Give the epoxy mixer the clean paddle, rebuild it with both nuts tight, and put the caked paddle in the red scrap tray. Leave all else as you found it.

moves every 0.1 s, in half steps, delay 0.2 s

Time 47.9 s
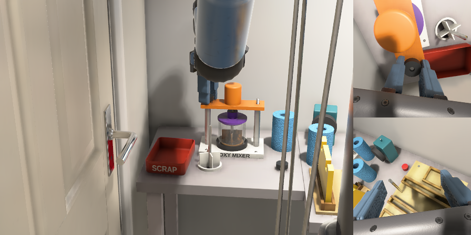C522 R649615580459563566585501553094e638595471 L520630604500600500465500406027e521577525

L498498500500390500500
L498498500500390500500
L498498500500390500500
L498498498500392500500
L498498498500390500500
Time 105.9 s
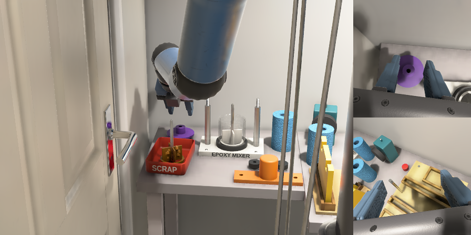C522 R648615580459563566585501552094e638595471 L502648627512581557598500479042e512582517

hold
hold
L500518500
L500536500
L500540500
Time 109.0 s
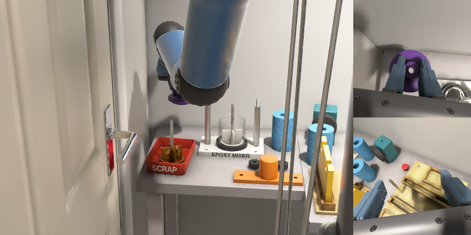C522 R648615580459563566585501553094e638595471 L506627624513581557598500478026e514585512

L582452449500516498500
L590468445500518498500
L590482443500518500500
L580510450500518500500
L565536459500514498500
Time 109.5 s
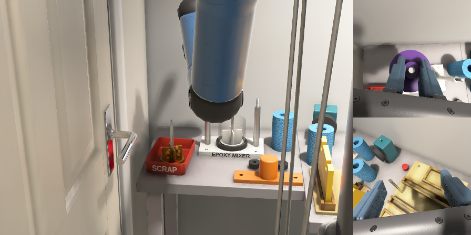C522 R648615580459563566585501553094e638595471 L527614610520581555593501464026e520590502

L538546477500508498500
L513542493
L502526500
L500510500
hold
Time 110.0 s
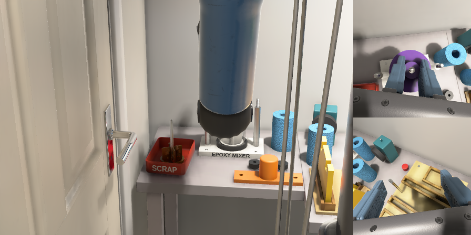C522 R648615580459563566585501553094e638595471 L536624605525581553591500458026e522593495

hold
L500506498
L500514498
L500524500
L500530500
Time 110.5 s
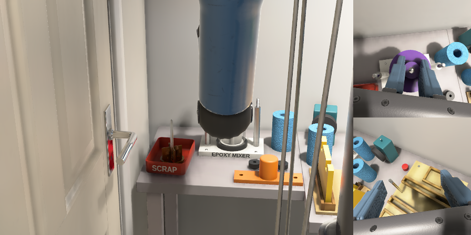C522 R648615580459563566585501553094e638595471 L536626605525581553591500458026e522593495

L500540500
L500548498
L500542498
L500526500
L500512500
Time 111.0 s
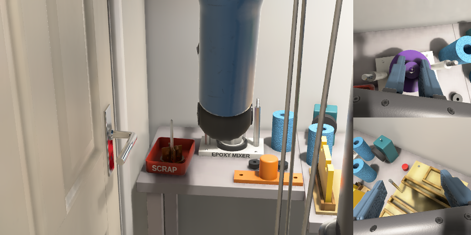C522 R648615580459563566585501553094e638595471 L536637605525581553591500458026e522593493

hold
hold
L500500498500500500534
hold
hold
hold
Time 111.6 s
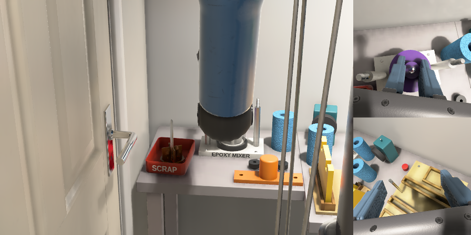C522 R648615580459563566585501553094e638595471 L536638604525581554591500458026e522593493

hold
hold
hold
hold
L500488500
L500468500
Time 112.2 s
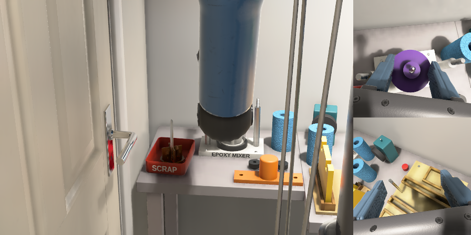C522 R648615580459563566585501553094e638595471 L536638604525581554591500458060e522593493

L500448500500502500500
L502434496
L510448479500502500500
L523486456500504500500
L531520433500506500500
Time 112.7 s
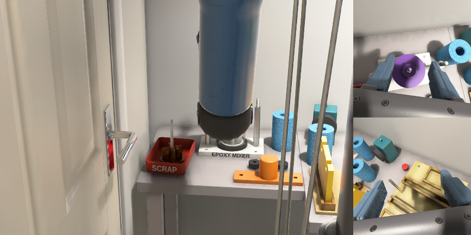C522 R648615580459563566585501553094e638595471 L537626603525581553590500457060e523593493

L538536419500506500500
L541540414500508500500
L541542412500508500500
L541544412500506498500
L540542417500506498500
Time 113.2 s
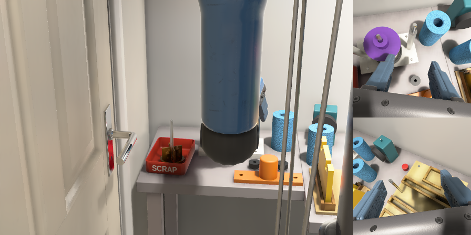C522 R648615580459563566585501553094e638595471 L547634581528581552587501451060e523597472

L535536429500506500500
L524526448500504500500
L515516467
hold
hold
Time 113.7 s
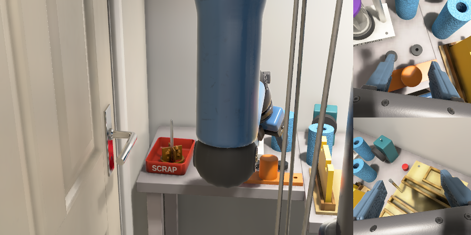C522 R648615580459563566585501553094e638595471 L555643564531581551585500448060e520596457

hold
hold
L500518500500502500500
L498536500
L498544498498502500500
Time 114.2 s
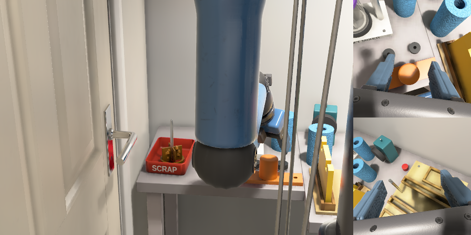C522 R648615580459563566585501553094e638595471 L556645564531581550585500448060e520596457

L500546498
L500546500
L500540500
L500522500
L500506498
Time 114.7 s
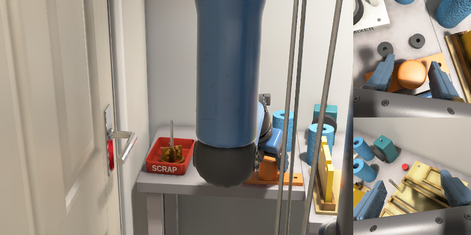C522 R648615580459563566585501553094e638595471 L555657564531581549585500447060e520596458

hold
hold
L500500500500500500460
L500500500500500500460
L500500500500500500460
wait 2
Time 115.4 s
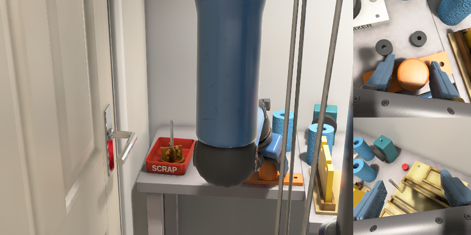C522 R648615580459563566585501553094e638595471 L555658564531581549585500447060e520596458

L500498500500500500460
L500498500500500500490
L500498500500500500490
L500498500500500500490
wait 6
L500498498
hold
hold
hold
L500476500
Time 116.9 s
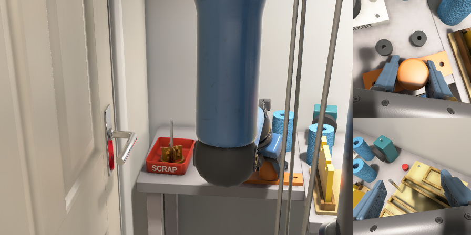C522 R648615580459563566585501553094e638595471 L555658564531581549585500447045e520596458

L498448502
L493424513
L488406527
L478406552
L470416573
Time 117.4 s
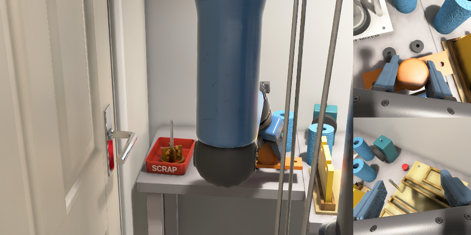C522 R648615580459563566585501553094e638595471 L554642567531581549585500447045e521596459

L465428585
L461436591502500500500
L459440592
L459440590
L462446583
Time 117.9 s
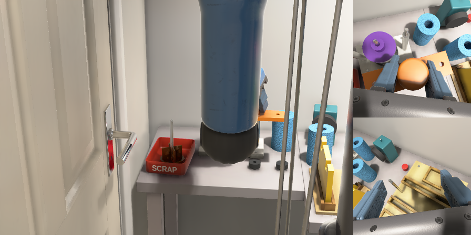C522 R648615580459563566585501552094e638595471 L544623590532581550584500446045e523596483

L469460571
L480496546
L490526521
L498524504
hold
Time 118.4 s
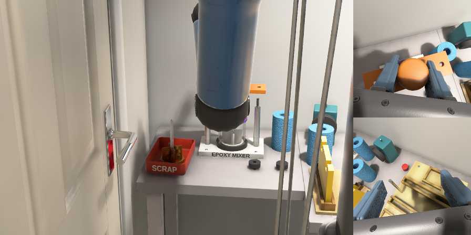C522 R648615581459563566585501553094e638595471 L537618606532581550584500447045e521591499

hold
L500498498
hold
L500506500
L500510500
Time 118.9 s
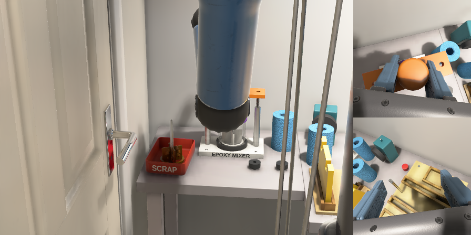C522 R648615580459563566585501553094e638595471 L537619606531581550585500447045e522591499

L500512498
L500510498
hold
hold
hold
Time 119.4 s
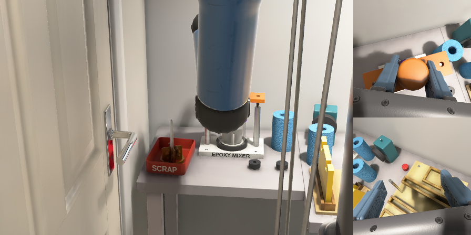C522 R648615580459563566585501553094e638595471 L537622606531581550585500447045e522592498

L500512500
L500524498
L500522498
L498514498
L500508498
hold
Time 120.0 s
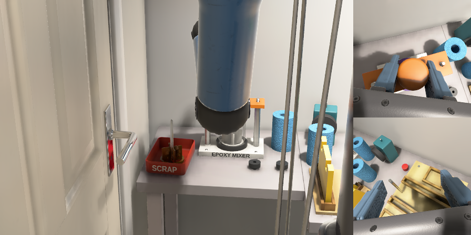C522 R648615580459563566585501553094e638595471 L537627606531581550585500447045e522592497

L500500500
hold
L500500500500498500510
hold
L500500500500500500500
hold
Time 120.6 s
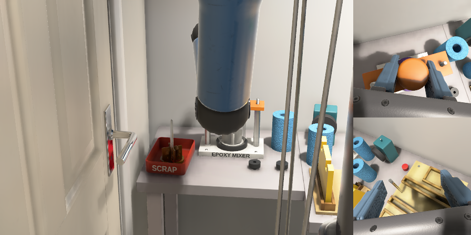C522 R648615580459563566585501553094e638595471 L537627606531581550585500447045e522592497

hold
hold
L500496500
L500478498
L500458498
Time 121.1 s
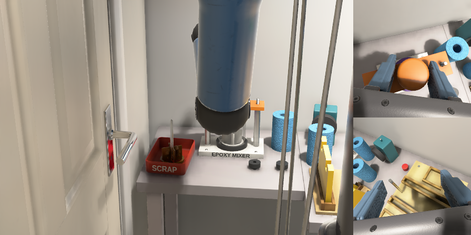C522 R648615580459563566585501553094e638595471 L537628606531581550585500447055e522592497

L500440498498502502500
L502432494496504504500
L510452475491508511500
L520482450485510517500
L530510427482514522500
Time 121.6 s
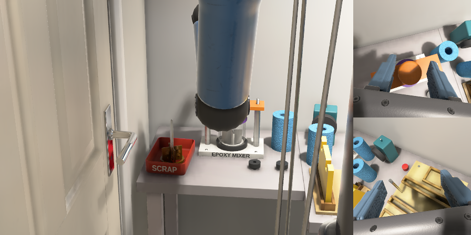C522 R648615580459563566585501553094e638595471 L537614604530583548584501445055e522591501

L535534413480516522500
L534556417478518524500
L526574428476522524500
L518590444474522522500
L509600463474520520500
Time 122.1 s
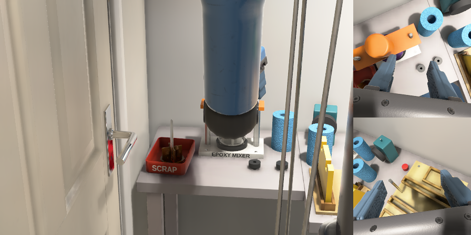C522 R648615580459563566585501553094e638595471 L546622584517595528573507433055e526593493

L502600480475520518500
L499594490479518516500
L498574494483512511500
L500550496489508507500
L500524496
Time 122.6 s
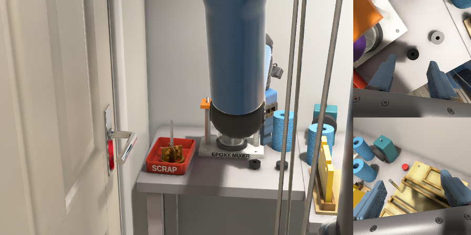C522 R648615580459563566585501552094e638595471 L547649576502600503559501419055e529592497

L500506498
L498500498500500500500
hold
L500502502500500500486
L500516502
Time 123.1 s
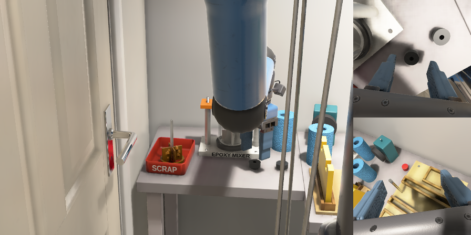C522 R648615580459563566585501553094e638595471 L547654576500600500557500418055e529591498

L500532502
L500538500
L500536500
L500522500
hold
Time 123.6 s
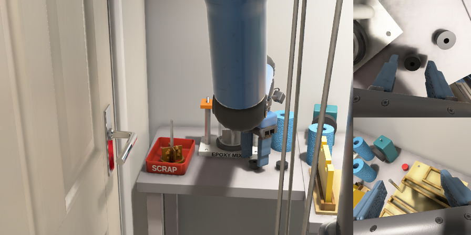C522 R648615580459563566585501553094e638595471 L547661576500600499557499418041e530591499

hold
hold
L500500498
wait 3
L500500500500500500460
hold
hold
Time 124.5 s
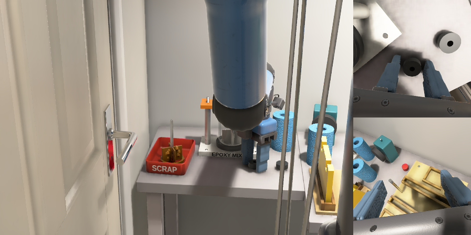C522 R648615580459563566585501553094e638595471 L547663576500600500557500418041e530591499

L500498500
hold
hold
hold
L500502500
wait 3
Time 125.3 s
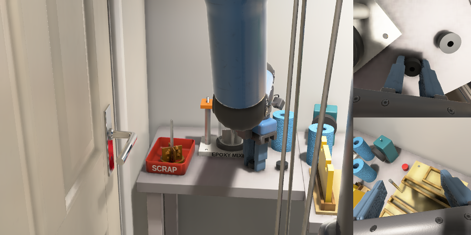C522 R648615580459563566585501553094e638595471 L547663576500600500557500418028e530591499

hold
L500480500500498500500
L500456500500496500500
L500430498500488500500
L500408498500478500500
L500396500500474500500
L498394502500474502500
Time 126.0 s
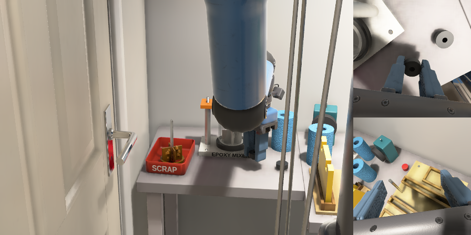C522 R648615580459563566585501553094e638595471 L547651576500600500562500422028e529592498

L491400511498474502500
L480408524498474500500
L459424545504472498500
L445444561510474497500
L435452569508474499500
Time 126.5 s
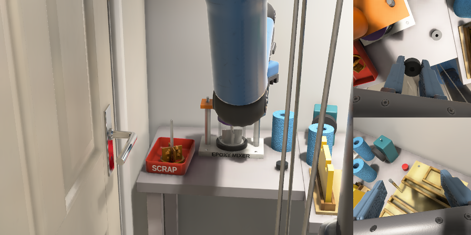C522 R649615580459563566585501553094e638595471 L544624580500600501580500440028e529588506

L431456570504474500500
L431460570498474500500
L435472565494472500500
L452514550494470500500
L468556531496470500500
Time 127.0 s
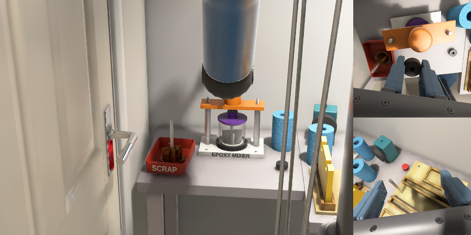C522 R648615580459563566585501553094e638595471 L526612599501600503593501462028e523578523

L485564513498480500500
L496550502500490500500
L502528498
L502508498500498502500
hold
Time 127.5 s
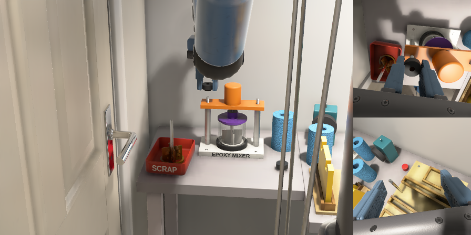C522 R648615580459563566585501553094e638595471 L520624605500600500598500481028e521576526

hold
L500506500
L500512500
L500514498502500498500
L500512498
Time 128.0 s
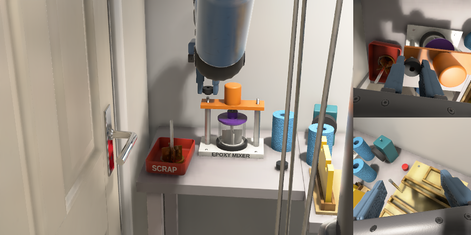C522 R648615580459563566585501553094e638595471 L520625605499600500598500481028e522576526

L500506500500500500500
hold
hold
hold
L500508498
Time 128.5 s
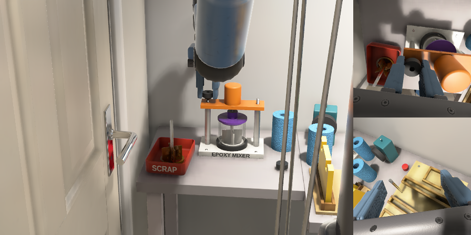C522 R648615580459563566585501553094e638595471 L520627605500600500598500481028e521577525

L500514498
L500510500
hold
hold
hold
